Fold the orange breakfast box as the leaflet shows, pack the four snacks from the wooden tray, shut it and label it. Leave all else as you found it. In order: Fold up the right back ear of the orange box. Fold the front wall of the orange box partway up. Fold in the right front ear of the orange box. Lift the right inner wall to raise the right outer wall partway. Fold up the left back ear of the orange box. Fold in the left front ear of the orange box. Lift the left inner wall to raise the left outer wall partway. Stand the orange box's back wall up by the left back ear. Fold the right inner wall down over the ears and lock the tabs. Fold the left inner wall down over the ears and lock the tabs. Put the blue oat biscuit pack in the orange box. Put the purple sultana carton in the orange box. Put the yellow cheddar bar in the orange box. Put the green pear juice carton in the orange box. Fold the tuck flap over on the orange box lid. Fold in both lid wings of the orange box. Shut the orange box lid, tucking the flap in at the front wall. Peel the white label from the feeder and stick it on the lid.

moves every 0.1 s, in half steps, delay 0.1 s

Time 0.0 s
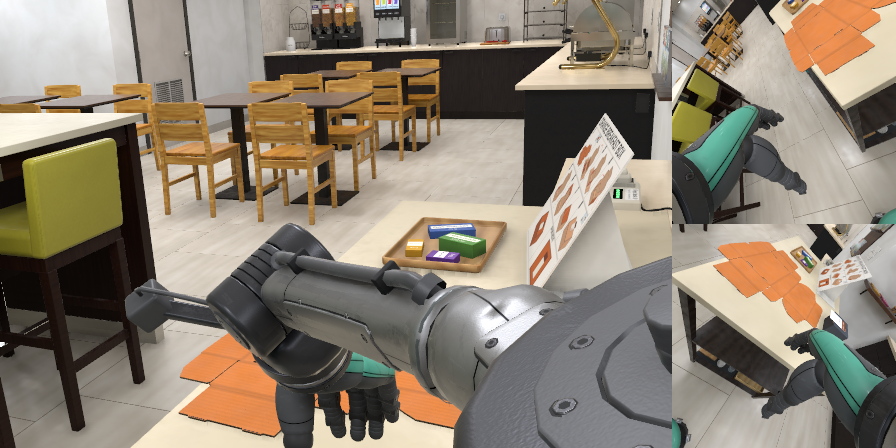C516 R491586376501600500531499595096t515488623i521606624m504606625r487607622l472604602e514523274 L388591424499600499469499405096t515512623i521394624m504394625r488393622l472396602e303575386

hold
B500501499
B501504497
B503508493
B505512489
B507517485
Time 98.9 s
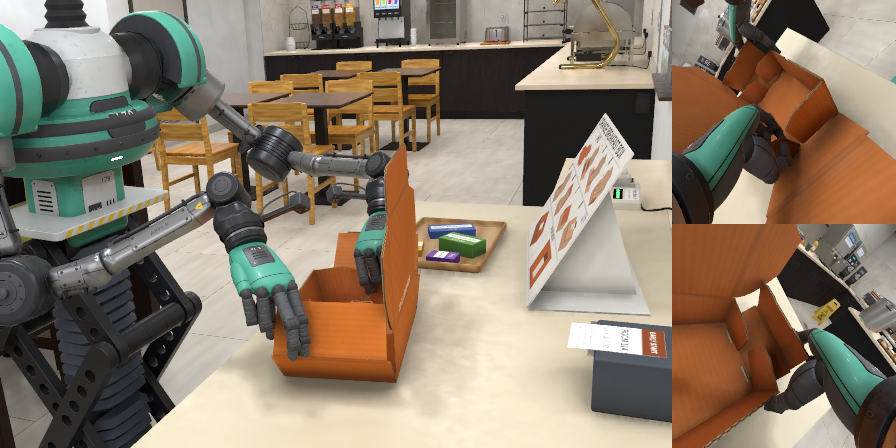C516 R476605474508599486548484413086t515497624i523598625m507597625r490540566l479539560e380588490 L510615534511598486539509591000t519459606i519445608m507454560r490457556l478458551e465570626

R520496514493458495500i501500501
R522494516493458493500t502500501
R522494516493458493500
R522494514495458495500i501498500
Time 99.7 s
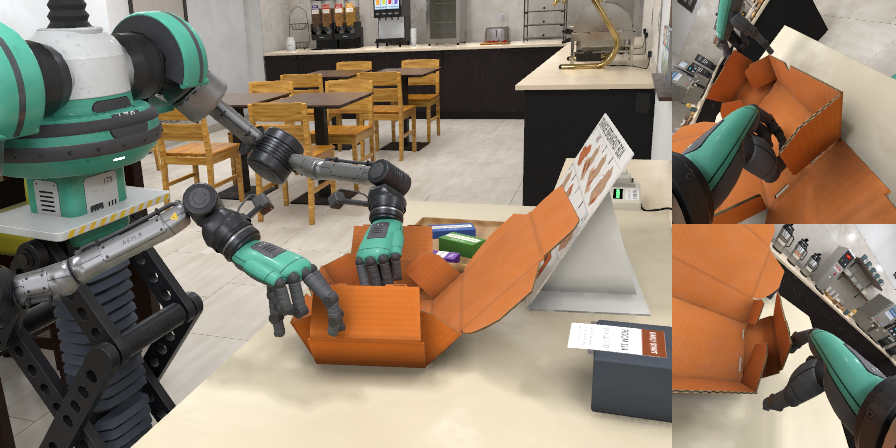C516 R483604479522597487583474451086t516496625i525597626m507597625r490540566l479539560e371586480 L510619535509599487540509591000t519457605i519447606m507455563r490457555l478458551e465570625

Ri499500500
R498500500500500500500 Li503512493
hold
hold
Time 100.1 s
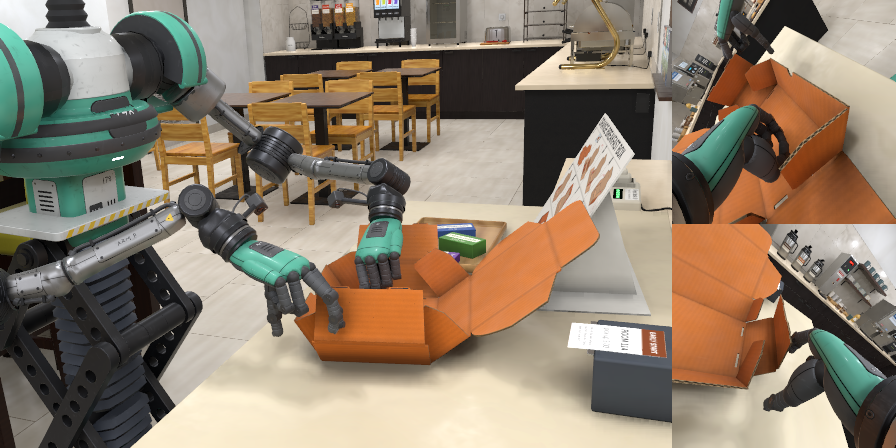C516 R482603479523597487584474452086t515496625i524597626m507597625r490540566l479539560e370586480 L510619535509599487540509591000t519457606i519447607m507455563r490457555l478458551e465570625

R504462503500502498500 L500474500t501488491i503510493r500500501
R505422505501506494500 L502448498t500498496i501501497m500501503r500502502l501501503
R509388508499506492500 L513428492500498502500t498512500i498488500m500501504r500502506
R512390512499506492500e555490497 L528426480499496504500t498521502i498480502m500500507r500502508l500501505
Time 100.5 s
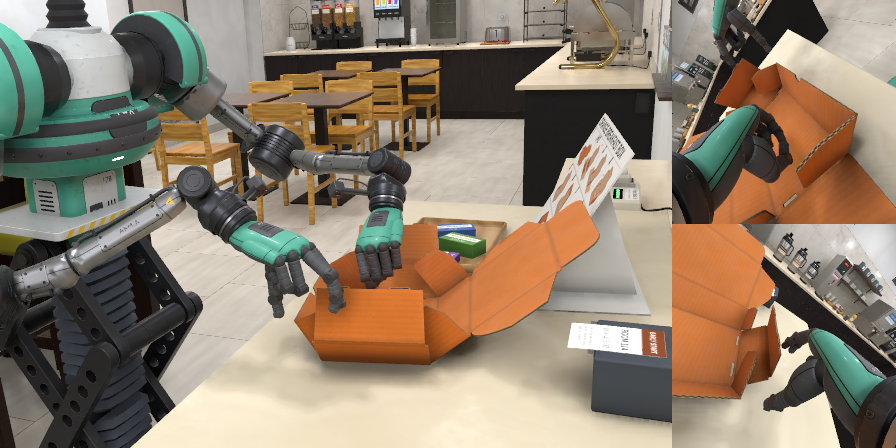C516 R483591480525596486581471449086t515496625i524597626m507597625r490540566l479539560e375585480 L511610534509599487539509592000t519459604i519444605m507456565r490459558l478459553e467568625

R523418520500498498500 L550426466499496506500m500500505r500501507l500501504
R533462530503490505500 L564436456499494508500t499512502m500500506
R549520545506478515500 L555452461t500504500i500498500m500501505r500500502l500500502
R561562557507468521500 L537470472499496504500t500501499
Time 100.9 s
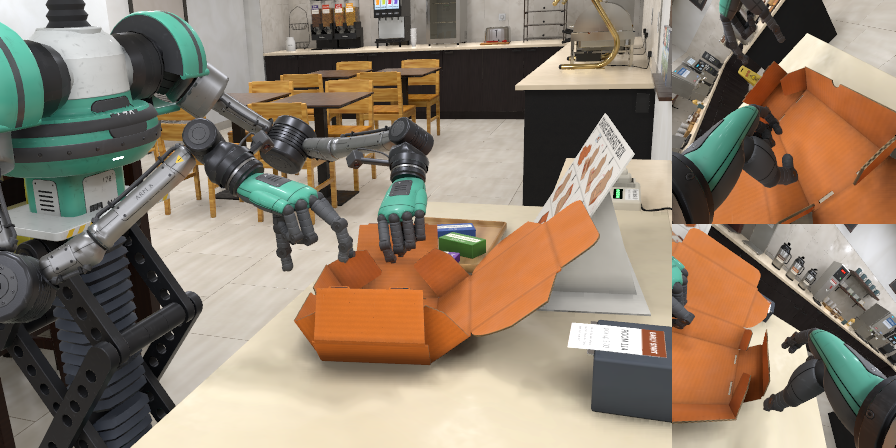C516 R490581486524597490585474454086t515496625i524597626m507597625r490540566l479539560e386583481 L522598527505599486536511593022t517479607i517427608m507456573r490460565l478460557e474562614

R566586564506462525500 L518486487500498502500l500500502
R566594568506462525500e556480505 Li500501500l501500501
R562596565506464523500e558470494 Lt500499500
R555594556505468521500e558462483 Ll501501501
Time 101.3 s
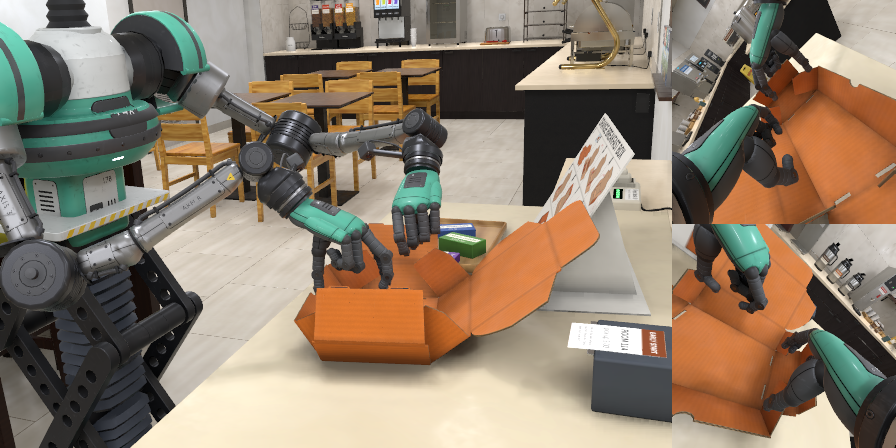C516 R502600499507600498597492476086t515496625i524597626m507597625r490540566l479539560e398579482 L524596525504599486535512593021t517478606i517428608m507457574r490460566l479460559e476561611

R538586537504476515500e542464479
R521578520503486509500e523480486
R507564507e505496497
R501548504
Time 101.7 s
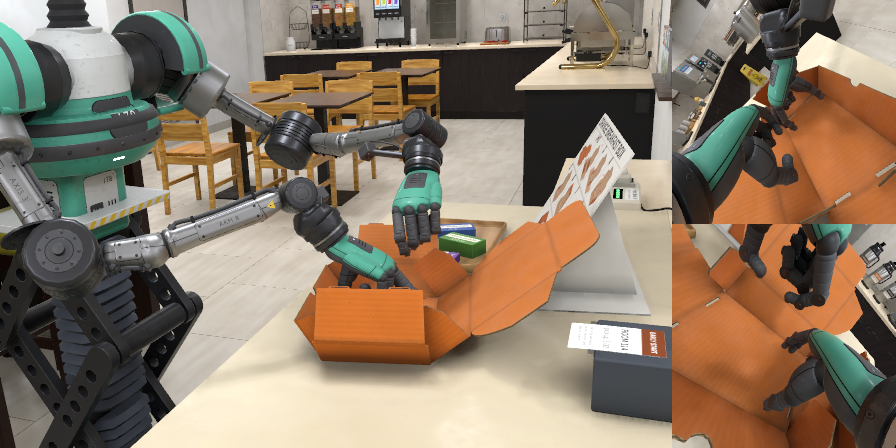C516 R508615504499600499599501487086t515496625i524597626m507597625r490540566l479539560e404574480 L524596525504599486535511593020t517478606i517428608m507457574r490460566l479461560e476561611

R500532500
R498524500
hold
R498508500m500501501
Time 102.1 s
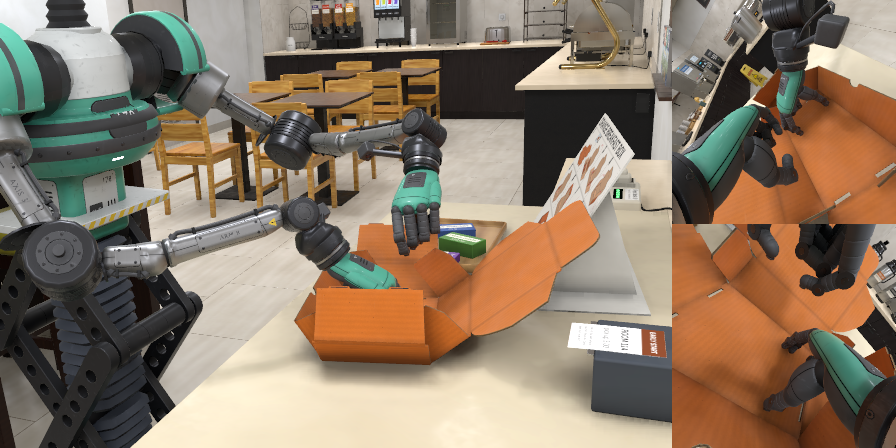C516 R508619505501600500599499487086t515496625i524597626m506597624r490540566l479539560e403575481 L524596525504599486535511593020t517478606i517428608m507457574r490460566l479461560e476561611

Rt500500499
hold
hold
hold
Rm500502501
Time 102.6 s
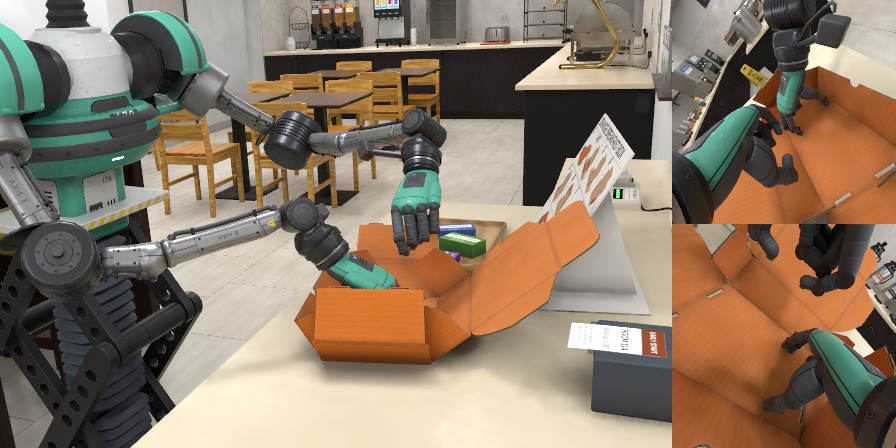C516 R508619505501600500599499487086t515496624i524597626m506597625r490540566l479539560e403575481 L524596525504599486535511593020t517478606i517428608m507457574r490460566l479461560e476561611

L498498502
hold
R498508498501500504500
hold
hold
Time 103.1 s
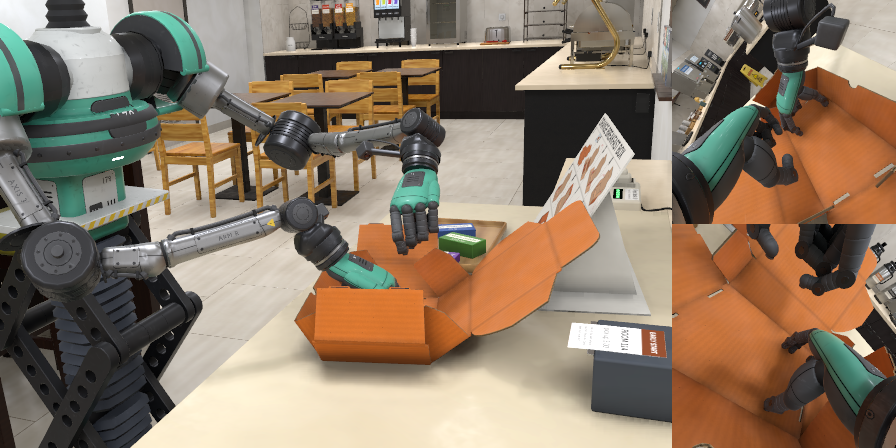C516 R508619505501600500599499487086t515496624i524597626m506597625r490540566l479539560e403575481 L523595525504599486535511593020t517478606i517428608m507457574r490460566l479461560e476561612

R498510500500500502500m500503502
R498510500500500500500
R494512499500502500500m500503501
R492512497500502500500m500504500
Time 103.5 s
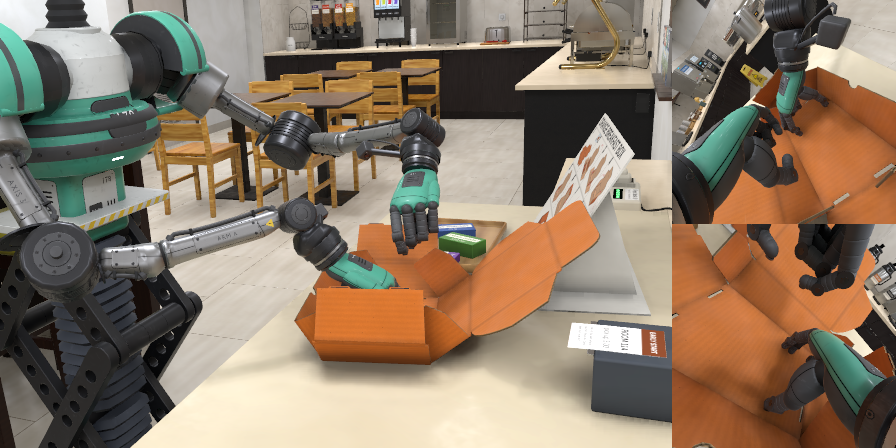C516 R508619505503600499599497487086t515496624i524597626m506597626r490540566l479539560e402576481 L523595525504599486535511593020t517478606i517428608m507457574r490460566l479461560e476561612

R483514495500504500500t500500501
R471514491500508500500
R455514488500512500500m500498499
R446516485500516500500t499496499
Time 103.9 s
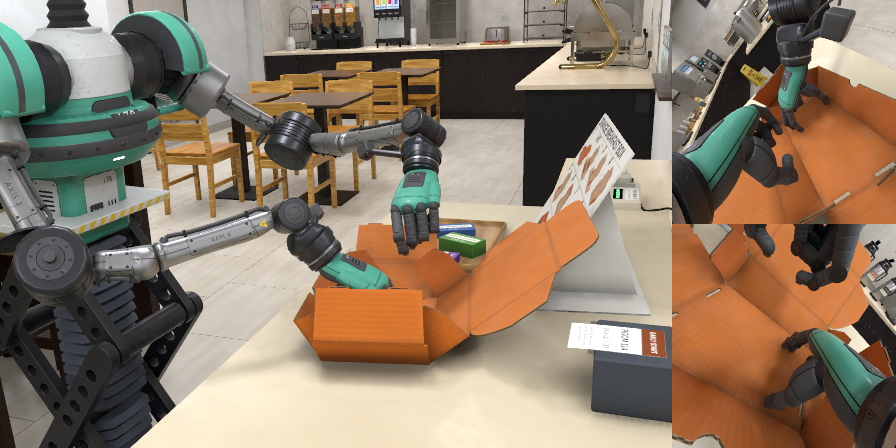C516 R504619504503600500598497482085t516499625i524597626m506599626r490540566l479539560e398577480 L524596525504599486535512593020t517478606i517428608m507457574r490460566l479461560e476561612

R440514486500518500500t499496499
R440514486498518500500
R440514486498518500500t498494499
R440514486498518500500t498494499
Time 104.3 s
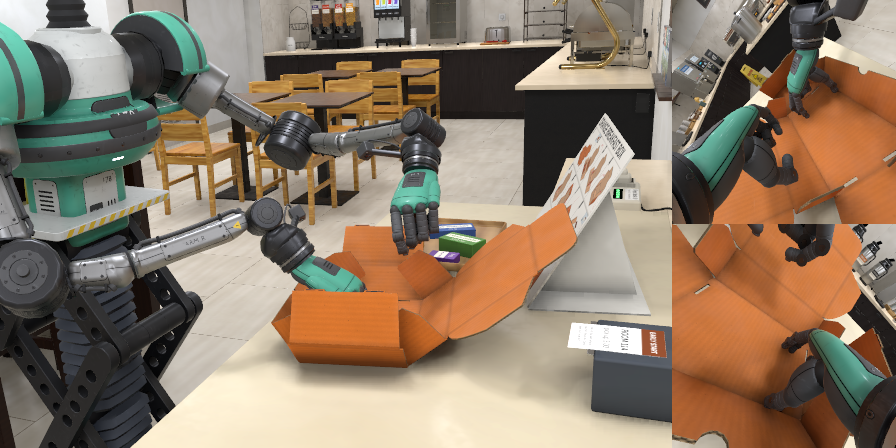C516 R493619501502600500595498470084t516499625i524597626m506598625r490540566l479539560e389581478 L524596525504599486535512593020t517478606i517428608m507457574r490460566l479461560e476561612

R442512486500516500500t498494499
R445512487498514500500
R457512489498512500500t498495499
R469512493498510500500
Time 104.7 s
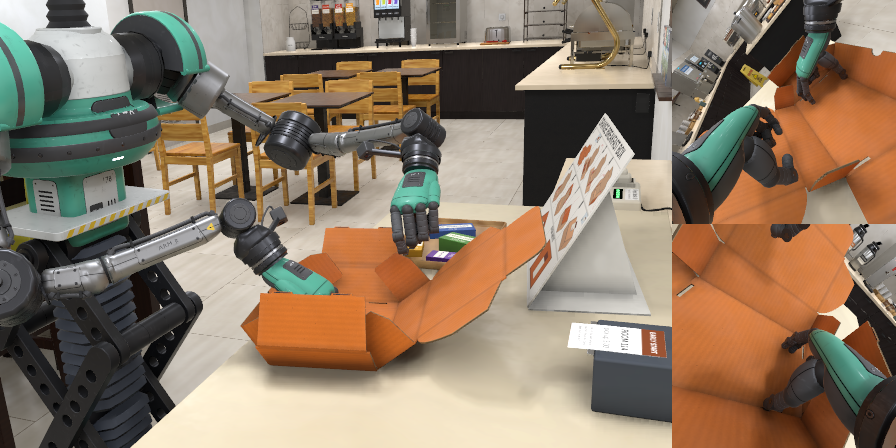C516 R484619499502600499592498461087t516496625i524597626m506597625r490540566l479539560e381582477 L524596525504599486535512593020t517478606i517428608m507457574r490460566l479461560e476561612

R481512495
hold
Rt498497498
Rt497497498
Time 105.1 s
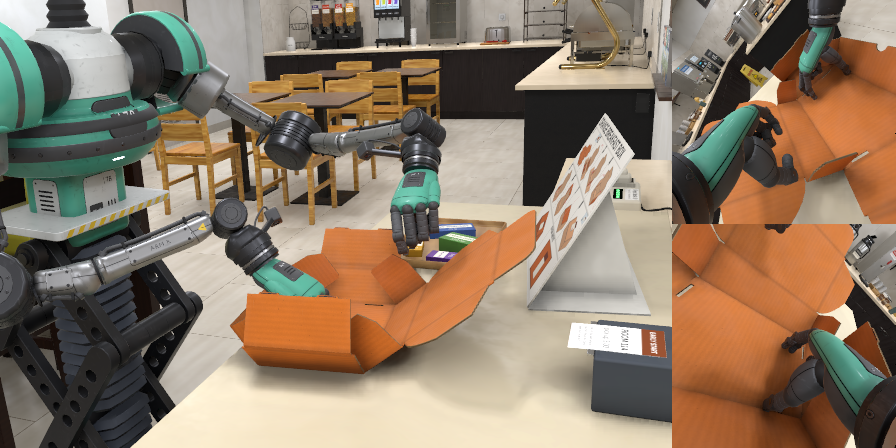C516 R482619499502600499591498459087t516495624i524597626m506598625r490540566l479539560e380583477 L524596525504599486535512593020t517478606i517428608m507457574r490460566l479461560e476561612

hold
Rt497498500
Rt497499500
Rt496499500m500499501
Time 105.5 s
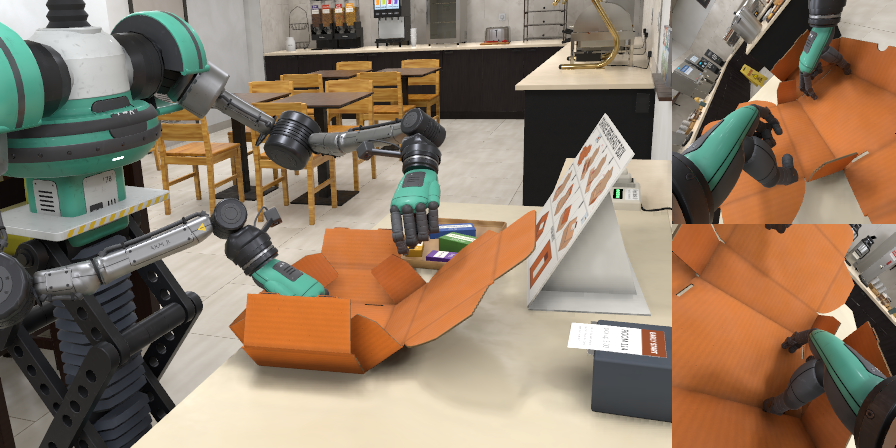C516 R482619499502600499591497459088t516495624i524597626m506598625r490540566l479539560e380583477 L524596525504599486535512593020t517478606i517428608m507457574r490460566l479461560e476561612

L503498517500494500500
R494514497 L508498548500484498500t500496499i500505499m500500499r500500499l500500499
R494518497500500502500t496500500 L505508568501474496500t500498500i500502500m500499500r500500501l500499500
R494520497 L492522561499472496500t500497499i500503499r500499500l500499500
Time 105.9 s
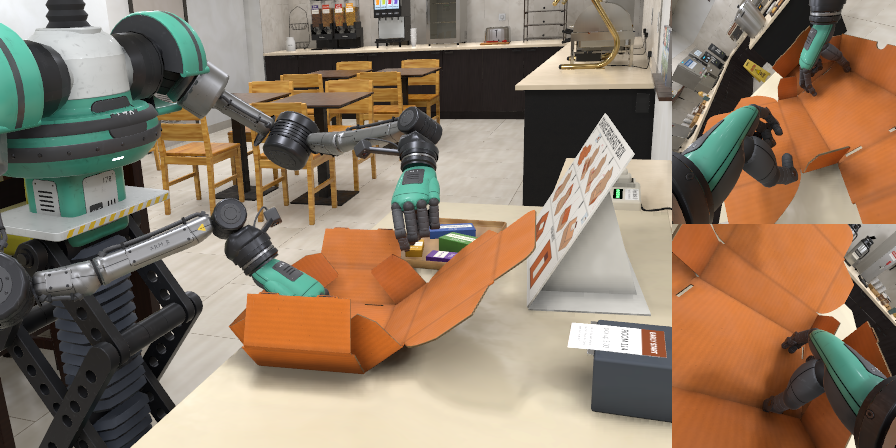C516 R482619499503600499591497459088t516495624i524597626m506597625r490540566l479539560e380583477 L525596533507599487526511596016t517475606i517431607m507457574r490460566l479461559e473563620

R494522497t495500500 L482536537498476498500t500492498i501507497m500500497r500499498l500500498
R494526497t496501500 L483544515498486498500t500501500i500501500m499500500r500500499l500501500
R494526497501500504500 L491546503500494500500t500497500i500504500m500500499r500500499l500500499
Rt496501500 L498544498500498500500t500504502i499496502m500500502r500501501l500500501
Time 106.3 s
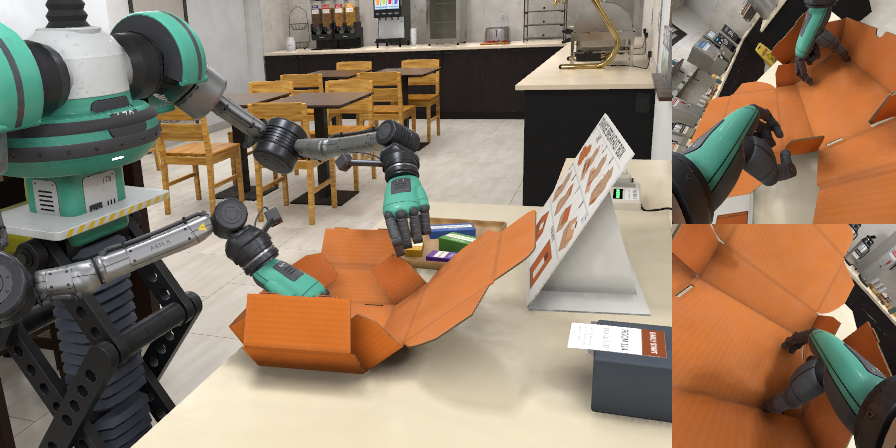C516 R482619499502600500591498459088t515495624i524597626m506597625r490540566l479539560e380583477 L521604538510599487515512598012t517473605i518434607m506456573r490459565l478461558e467567629

R494526497t496502500 L503532496t500502501
Rm501500501 Lr500500501
hold
Rt496503500
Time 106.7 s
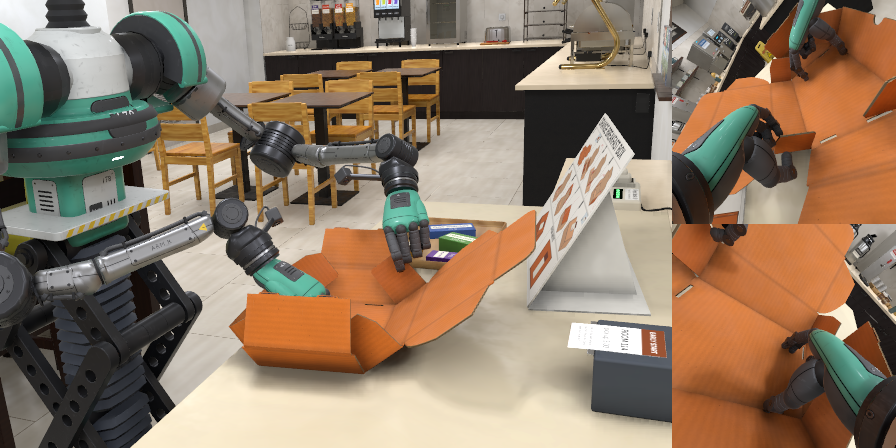C516 R482619499502600500591498458088t515495624i524597626m506597625r490540566l479539560e380583477 L521607538510599487514512598015t517474606i517431608m506456574r490460566l478461559e466568628

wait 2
Rt496504500m501500502
L502502498
hold
Rt496505501
L505502497
Rt496505501
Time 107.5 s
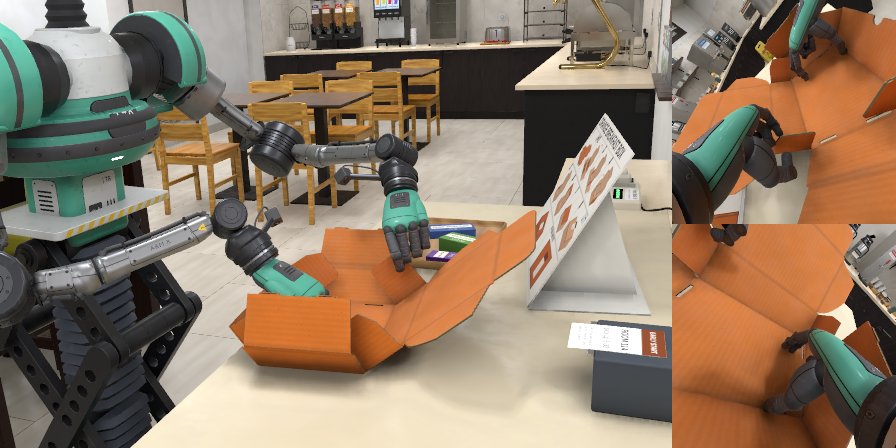C516 R482619499503600499591497458088t515495624i524597626m506598625r490540566l479539560e380583477 L521607538510599487514512598015t517474606i517431608m506456574r490460566l478461559e466568628

Rt496505501m502499502
Rt496506501 Lt500497500i500503500
Rm502499501 Lt501495500i501505500
hold
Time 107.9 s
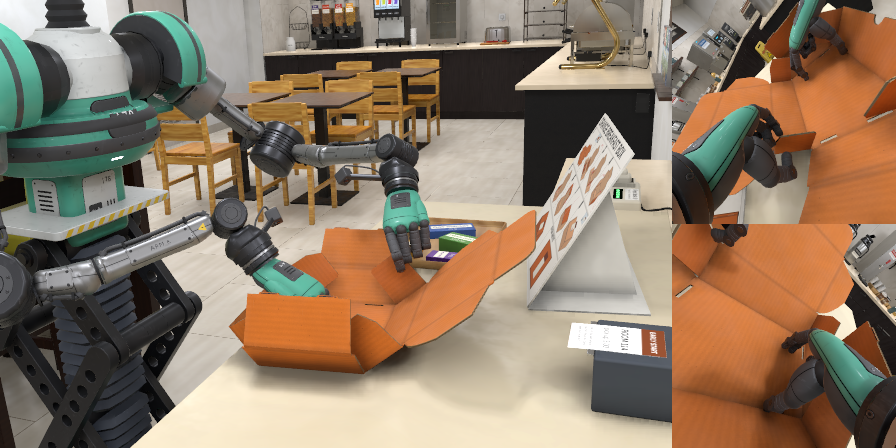C516 R482619499503600499591497458087t515495624i524597626m506598626r490540566l479539560e380583477 L521608538510599487514512598013t517473606i517433608m506456574r490460566l478461559e467568628

Lt500497500i500505500
Rt496507501 Li500505500
Lt500499500i501505500
Lt500498500i501505500
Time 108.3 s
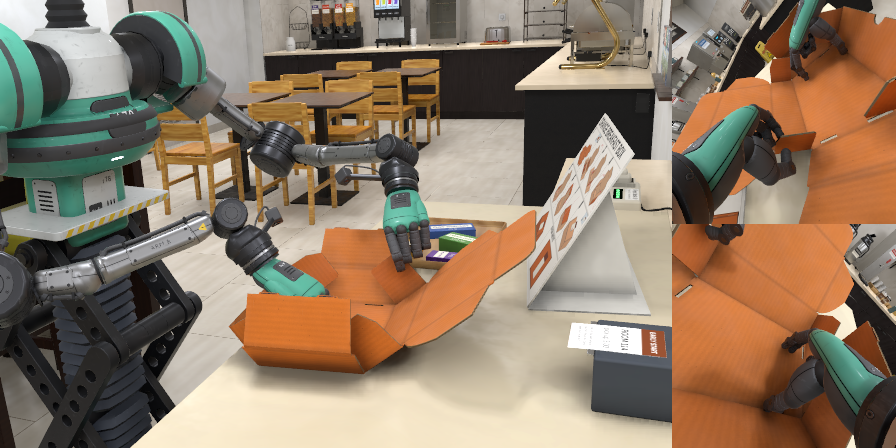C516 R482619499502600500591498458087t515495624i524597626m506598625r490540566l479539560e380583477 L521608538510599487514512598006t517469606i518439608m506456574r490460566l478461559e467568628

Lt500497500i501505500
Rt496507500 Lt500496500i500505500
Lt500496500i500505500
Rt496508500 Lt500497500i500505500
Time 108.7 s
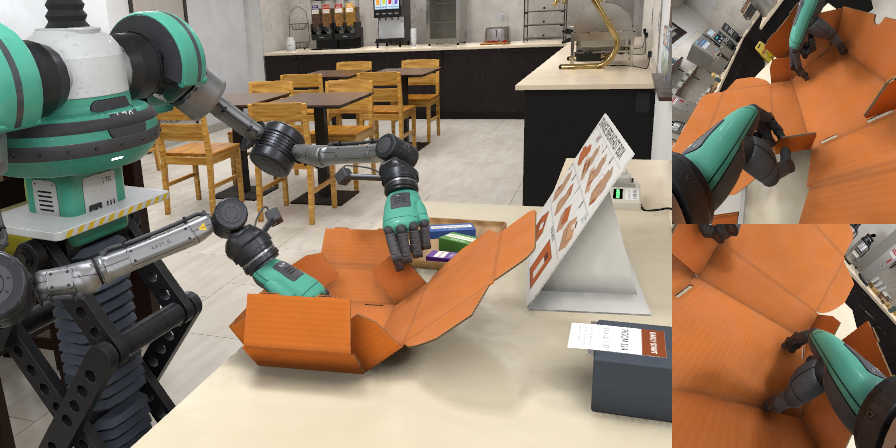C516 R482619499502600500591498458087t515495624i524597626m506598625r490540566l479539560e380583477 L521607538510599487514512598000t518465607i519445608m506456574r490460566l478461559e467568628

Rt496508501 Lt500497500
L502502498t500501499i500501499
Lt501494496i502507495m500500499r500500499l501500499
Rt496509501m502498502 Lt502487491i503514490m500500497r500500497l501500497
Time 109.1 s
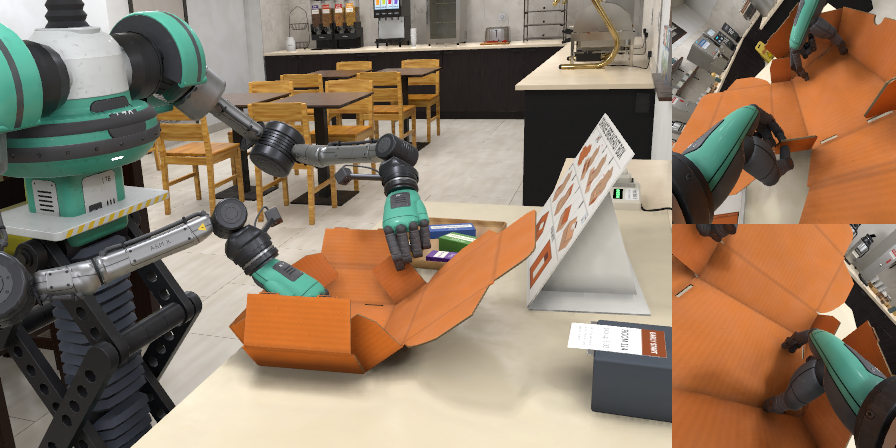C516 R482619499502600500591498458087t515495624i524597626m506598625r490540566l479539560e380583477 L521607538510599487514512598000t517464607i519447608m506457574r490460566l478461559e467568628

L503502496t503482488i504517487
L501500492m500500497r500500497l501500497
R497528495 L502500490t503481488i504518486m500500497r500500497
Rm501497501 L502500486m500500497l500500498
